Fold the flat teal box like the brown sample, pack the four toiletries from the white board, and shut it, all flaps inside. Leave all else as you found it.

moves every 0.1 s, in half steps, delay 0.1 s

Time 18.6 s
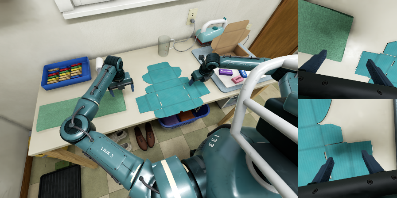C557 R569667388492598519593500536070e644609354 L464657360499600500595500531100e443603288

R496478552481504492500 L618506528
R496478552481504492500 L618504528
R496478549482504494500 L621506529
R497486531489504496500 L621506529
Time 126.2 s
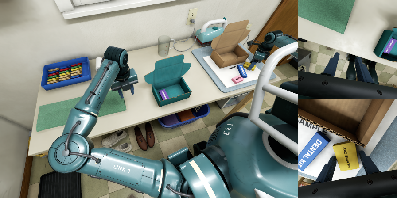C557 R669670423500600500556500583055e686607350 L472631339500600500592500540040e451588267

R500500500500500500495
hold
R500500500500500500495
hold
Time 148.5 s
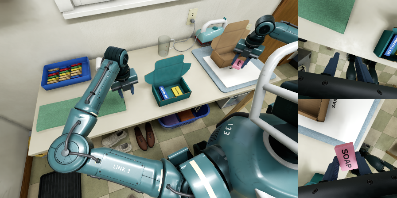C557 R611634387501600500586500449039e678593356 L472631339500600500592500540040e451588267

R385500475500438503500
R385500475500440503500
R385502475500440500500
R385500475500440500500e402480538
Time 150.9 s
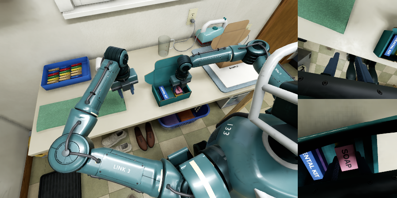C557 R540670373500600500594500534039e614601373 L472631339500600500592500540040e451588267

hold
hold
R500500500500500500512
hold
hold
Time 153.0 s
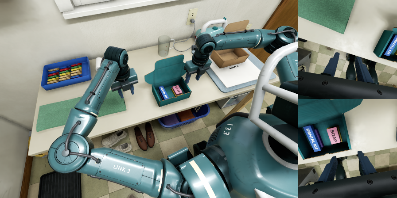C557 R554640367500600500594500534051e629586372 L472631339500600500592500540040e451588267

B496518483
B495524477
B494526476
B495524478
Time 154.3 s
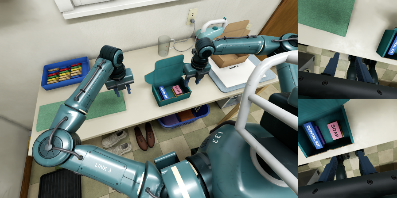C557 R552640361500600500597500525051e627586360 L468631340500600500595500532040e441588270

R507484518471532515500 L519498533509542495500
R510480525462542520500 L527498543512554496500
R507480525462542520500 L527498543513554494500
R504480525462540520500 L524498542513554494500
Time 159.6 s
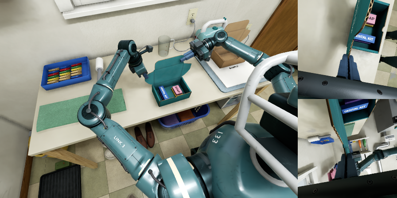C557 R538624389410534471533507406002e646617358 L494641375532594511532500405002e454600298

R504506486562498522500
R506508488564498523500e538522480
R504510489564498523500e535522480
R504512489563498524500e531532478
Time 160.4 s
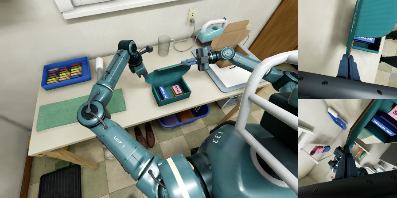C557 R540626385402519496518582446002e658628350 L494641375532594511532501405002e454600298

R502518496563498521500
R502520496563498521500
R500520497563498521500
R500518497547500516500
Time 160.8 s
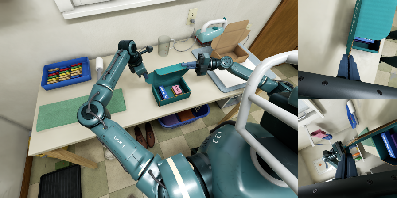C557 R540629384400504501504599488002e658641345 L494641375532594511532500405002e454600298

R500512500525500508500
R500504500492498496500
R498496501460498486500e517446525
R498490501438498478500
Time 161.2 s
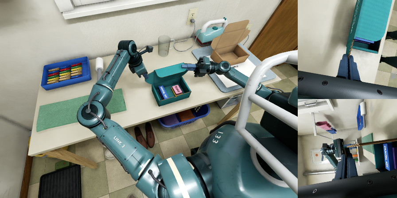C557 R540630384400498502499600503002e657645343 L494641375532594511532500405002e454600298

R500488503432498475500
R498488504433498477500
R499488506434498476500
R498492504447500481500
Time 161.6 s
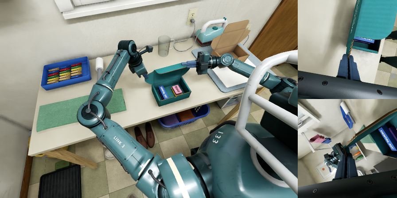C557 R540627385401515498515589457002e658630350 L494641375532594511532500405002e454600298

R500496503472500491500
R500500500
hold
hold
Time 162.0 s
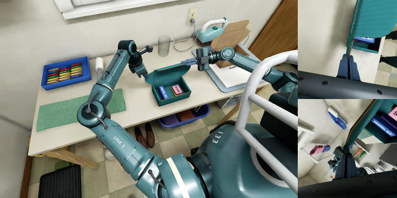C557 R540626385402521495520579442002e657627351 L494641375532594511532500405002e454600298

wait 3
L500500503
hold
hold
L500500500500500500500
R500502497500498500534
hold
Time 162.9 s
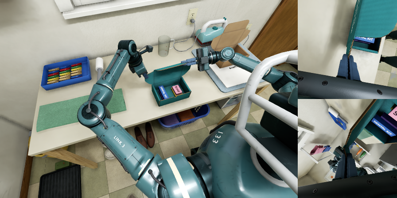C557 R540626385402521495520579442005e658627351 L494641375532594511532500405002e454600298

R500500500
hold
hold
hold
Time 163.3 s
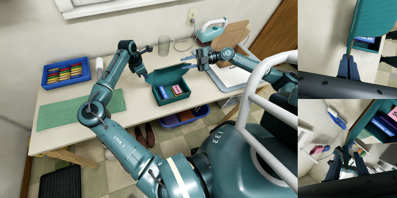C557 R540626385402521494520579442036e657627351 L494641375532594511532500405002e454600298

R503498500
R522494502
R544490503502498499500
R545490505512490498500
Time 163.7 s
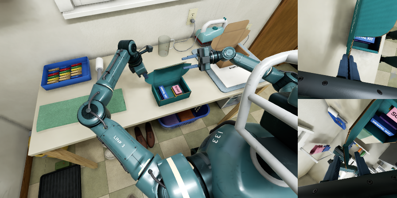C557 R543626385402521494520579442036e658627350 L494641375532594511532500405002e454600298

R534492504522480498500
R519496505533470496500
R513498503540462496500
R507500502545458495500e460492524
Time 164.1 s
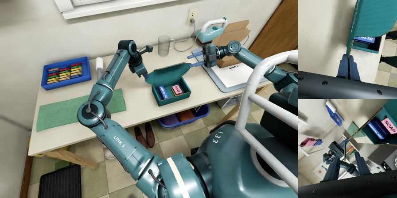C557 R549624386405525483530587461036e660627350 L494641375532594511532500405002e454600298

R507502502546458494500
R507502502546458494500
R508502504546458496500
R508502504546458496500
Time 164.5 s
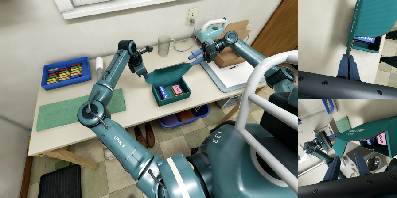C557 R551625387414538465539592502036e651625355 L494641375532594511532500405002e454600298

R509504505545460495500
R508504507546458494500
R509504508546458494500
R509502508545458495500e464464513
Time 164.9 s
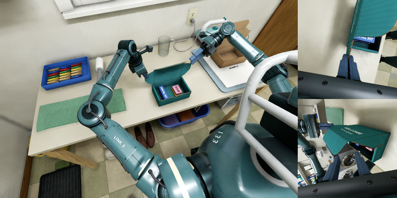C557 R553625388430556456534581548036e639619360 L494641375532594511532500405002e454600298

R510502510547458495500e470462511
R510502512547458495500
R510504512546460494500
R508504514545458495500
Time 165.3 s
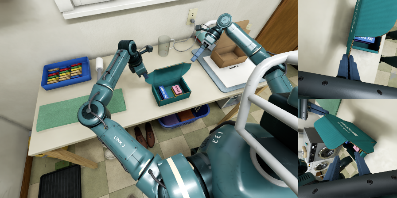C557 R555626391445573459518558579036e633612362 L494641375532594511532500405002e454600298

R507504512545458495500
R507504512547458495500
R507504512547458495500
R507504512546458496500
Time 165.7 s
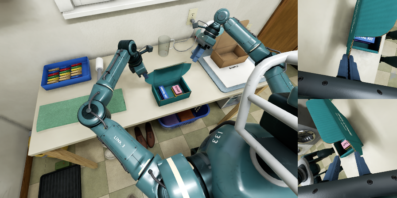C557 R557627393459586471492529596036e630608363 L494641375532594511532500405002e454600298

R504506512545460495500
R503514513537466496500
R498520514529474497500
R493534508517486499500e506508501
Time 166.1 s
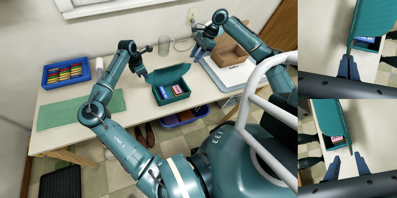C557 R557629396467593485471505595036e631607362 L494641375532594511532500405002e454600298

R486546498507494499500e504516499
R482552494e500518500
R482548494e497522500
R490528498
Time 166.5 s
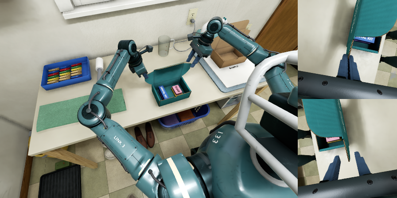C557 R554638395468594489466500594036e631610362 L494641375532594511532500405002e454600298

R496512498
hold
hold
R500498500500500500464
hold
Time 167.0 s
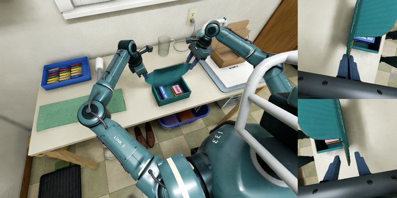C557 R553641395468594489466500594036e631611362 L494641375532594511532500405002e454600298

hold
hold
hold
hold
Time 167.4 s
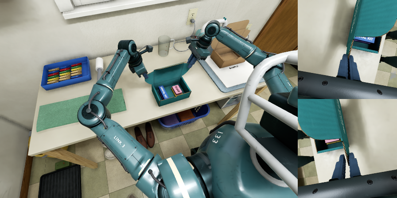C557 R553640395468594489466500594003e631611362 L494641375532594511532500405002e454600298

hold
hold
R502500499500508500500 L502500499500492500500
R502502499500524500500 L503500495500476500500e490490488
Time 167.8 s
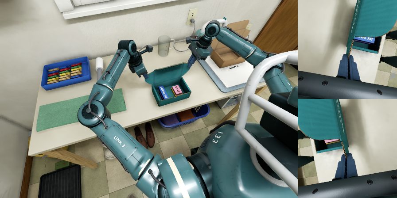C557 R553640395468594489467500594002e631611362 L494641375532594511532500405002e454600298

R501502494500542500500 L507500489500458500500
R500502487500556500500 L510500484500444500500
R499502480500566500500 L516500482500434500500
R498504476501570502500 L519500482502430499500
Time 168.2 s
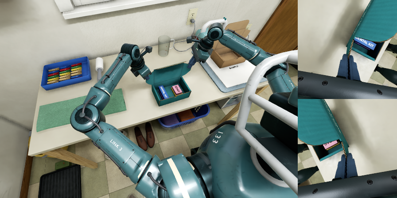C557 R554640393465594500498499600002e635612362 L495641373527594521561501421002e451598293

R496504475503572500500 L522502482503428500500e490476478
R493504475503574500500 L523502484504428499500
R491504476503572503500 L524502486504428499500
R487504477503574503500 L525502490503426497500
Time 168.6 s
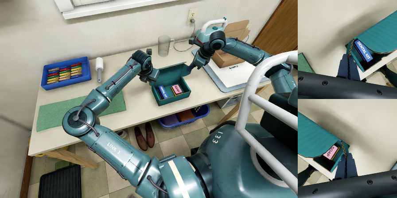C557 R552641388470593522554498584002e639612361 L500641369510593536594503467002e449593289

R485504478503572503500e472486507 L525504493505428496500
R484506480504568505500e467490506 L523504494506432498500
R485506481506560508500 L523506494509440498500e527478527
R486508483509552508500 L520506497512446498500
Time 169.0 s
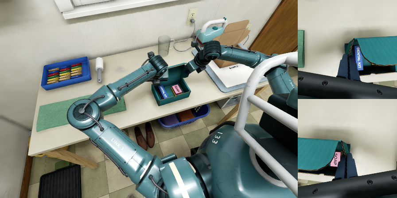C557 R549641384480590538587498549002e633610362 L506642367492590542599502514002e453589294

R490510485513544510500 L518510493517454499500
R495514484520534512500 L514512489522466502500
R501516482526522513500 L512516486528478506500
R505520481531510513500 L509520482532490508500
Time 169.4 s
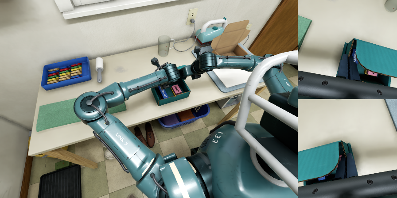C557 R548643380484582555596502526002e629612363 L509644365479582553592499539002e457588298

R509524482533502512500 L505524481534496511500
R507524484536500512500 L503524482533498512500
R509526485536502512500 L505526483534498514500
R507528487536502512500 L503526485534500514500e515524522
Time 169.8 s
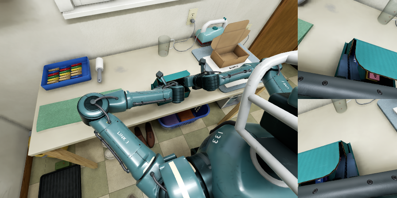C557 R549647376478566572596504526002e632616362 L510648362473566570592496539002e456591298

R508528488533500512500 L503526487533500512500e516528523
R507526489532500511500 L502526490532500511500e517534525
R505522493525502508500 L502520493525498508500e516530523
R503512497 L500510497513498503500
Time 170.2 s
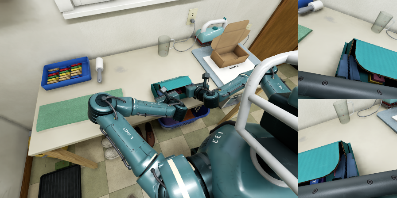C557 R550652374473545585596506528002e632622361 L511654359469545584593494537002e459597303

hold
hold
hold
R501502502500500500540
hold
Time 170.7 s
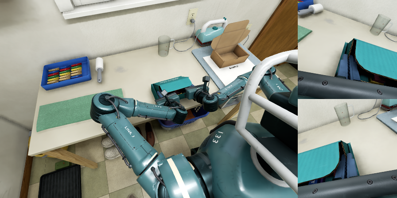C557 R550653374473542587596506528002e631623361 L511654359469542585593494537002e461599305

hold
R500500500
L500500500
hold
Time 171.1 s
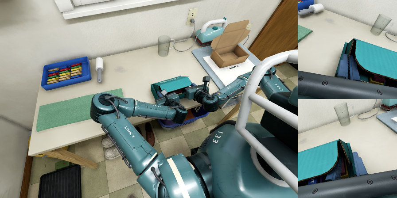C557 R550653374472542587596506528033e631623361 L511654359468543585592494538002e460599304

hold
hold
R502494490
R510486471
R521476462495498497500
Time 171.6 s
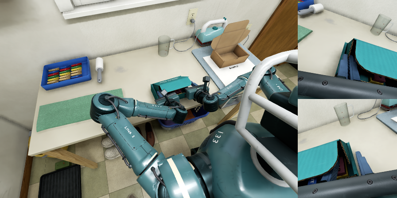C557 R551652372473542587596506527042e631624361 L511654359468543585592494538002e460599304

R535468470485496491500
R550460488473492483500e556454496
R559454504464488478500e584434489
R549452507465476472500e585434481
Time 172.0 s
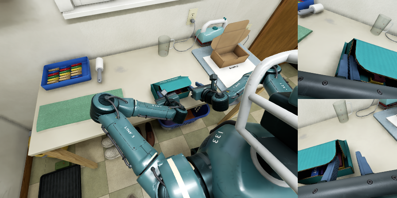C557 R559645367473555579595502531042e642615360 L511654359468543585592494538002e460600304

R522458502472462469500
R500468497479452468500
R493470495481448467500
R492470496482448465500
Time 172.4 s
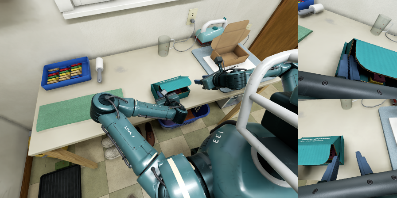C557 R563637368469575559582489557042e651606357 L511654359468543585592494538002e460599305

R489472496484446467500
R478476495483444470500
R465480495487442477500
R448488493490440485500
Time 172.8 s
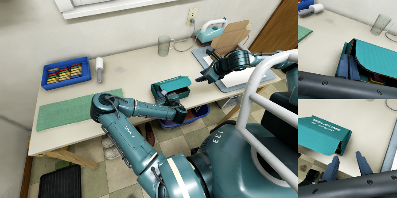C557 R559631367469588537550482585042e648601358 L511654359468543585592494538002e460599305

R433496493494436489500
R425502493494436492500
R423504493494436492500
R423504493492436493500
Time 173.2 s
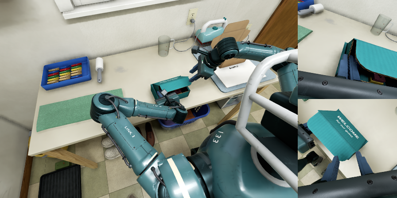C557 R546630365463592516507485599042e635602362 L511654359468543585592494538002e461599305

R424504492493436495500
R441502494496448495500
R472500497499474498500e470496501
R494500499
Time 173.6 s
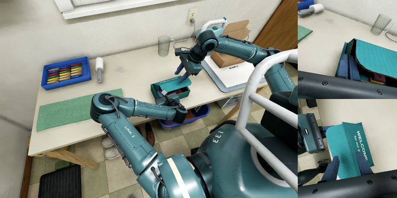C557 R532631364465594498467490594042e622603363 L511654359468543585592494538002e461599305

hold
hold
R500512500503500500500
R497524500
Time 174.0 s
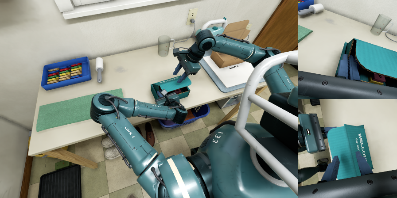C557 R532631364464593498467490594042e623603363 L511654359468543585592494538002e460599304

R497530500504500502500
R497530500506498501500
R499530498506498501500
R497526500504500502500
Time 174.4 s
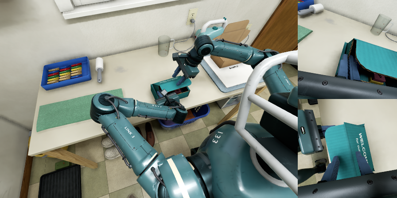C557 R531637364464593501466486593042e624606363 L511654359468543585592494538002e460599304

R499518498
hold
hold
hold
